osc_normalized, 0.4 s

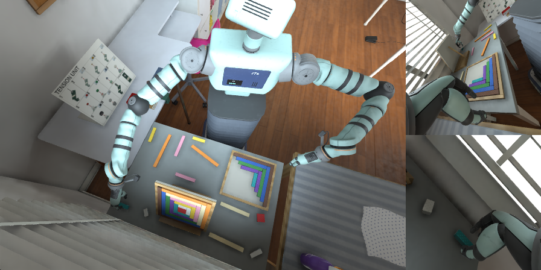R 653 -492 44, 12 0 -99, 98 -17 12, 19, tips 13 18 104, 13 61 105, 5 37 62. L 398 278 132, 1 1 -100, -42 91 0, 19, tips 12 -17 105, 13 -61 106, 5 -37 62. Base. Camera 667 -115 940, -40 -5 -91, -12 99 0

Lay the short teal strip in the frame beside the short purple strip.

[0.079, -0.052, -0.085, 0.000, 0.012, -0.048, 0.53, 0.000, 0.000, 0.000, 0.000, 0.000, 0.000, 0.000, 0.000, 0.000, 0.002, 0.000, -0.001, 0.000, 0.000, 0.000, 0.52, 0.000, 0.000, 0.000, 0.000, 0.000, 0.000, 0.000, 0.000, 0.000, 0.000, 0.000, 0.000]
